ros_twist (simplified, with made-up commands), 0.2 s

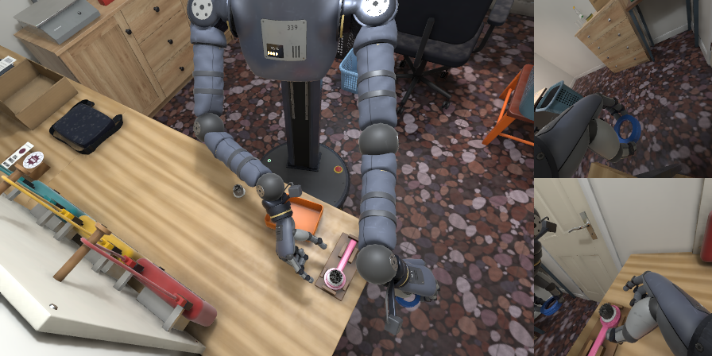R 634 170 88, 17 79 -59, 98 -21 0, 53, tips 15 1 124, 15 94 126, 6 44 74, -10 40 66, -22 39 60. L 665 392 82, 0 0 -100, 21 -98 0, 47, tips 15 -15 124, 24 -77 125, 6 -78 125, -10 -43 56, -22 -42 51. Base. Camera 866 193 871, -49 -22 -84, -23 97 -12

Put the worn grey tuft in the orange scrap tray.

right_twist: {linear: {x: 0.038, y: 0.110, z: -0.076}, angular: {x: 0.00, y: 0.00, z: 0.00}}
right_gripper: {position: 0.037}
right_thumb: {thumb_x: 0.000, thumb_y: 0.026, thumb_z: 0.000}
right_index: {index_x: 0.000, index_y: -0.022, index_z: 0.005}
right_middle: {middle_x: 0.000, middle_y: 0.000, middle_z: 0.000}
right_ring: {ring_x: 0.000, ring_y: 0.000, ring_z: 0.000}
right_little: {little_x: 0.000, little_y: 0.000, little_z: 0.000}
left_twist: {linear: {x: 0.000, y: 0.000, z: 0.000}, angular: {x: 0.00, y: 0.00, z: 0.00}}
left_gripper: {position: 0.033}
left_thumb: {thumb_x: 0.000, thumb_y: 0.000, thumb_z: 0.000}
left_index: {index_x: 0.000, index_y: 0.000, index_z: 0.000}
left_middle: {middle_x: 0.000, middle_y: 0.000, middle_z: 0.000}
left_ring: {ring_x: 0.000, ring_y: 0.000, ring_z: 0.000}
left_little: {little_x: 0.000, little_y: 0.000, little_z: 0.000}
cmd_vel: {linear: {x: 0.000, y: 0.000}, angular: {z: 0.00}}
